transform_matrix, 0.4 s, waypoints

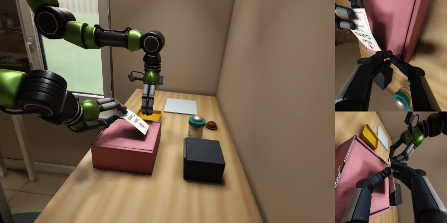R 470 -64 152, 72 66 -21, 36 -9 93, 0, tips 0 -6 144, 12 6 146, -12 9 146. L 561 3 127, -13 -59 -80, 17 78 -60, 0, tips 0 5 146, 12 -5 146, -12 -6 146. Base. Camera 511 -622 418, 17 89 -42, 98 -15 8
right matrix: -0.594 0.355 0.722 0.470 0.747 -0.090 0.659 -0.064 0.299 0.930 -0.212 0.152; gripper: 0.000; thumb: 0.000 -0.006 0.144; index: 0.012 0.006 0.146; middle: -0.012 0.009 0.146
left matrix: -0.976 0.173 -0.128 0.561 0.216 0.777 -0.591 0.003 -0.003 -0.605 -0.796 0.127; gripper: 0.000; thumb: 0.000 0.005 0.146; index: 0.012 -0.005 0.146; middle: -0.012 -0.006 0.146
base: 0.000 0.000 0.000

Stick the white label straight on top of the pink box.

right matrix: -0.560 0.446 0.698 0.470 0.737 -0.116 0.665 -0.064 0.378 0.887 -0.264 0.124; gripper: 0.001; thumb: 0.000 -0.003 0.143; index: 0.012 0.002 0.144; middle: -0.012 0.006 0.144
left matrix: -0.977 0.172 -0.124 0.561 0.212 0.779 -0.590 0.003 -0.005 -0.603 -0.798 0.128; thumb: 0.000 0.002 0.144; index: 0.012 -0.004 0.146; middle: -0.012 -0.004 0.146
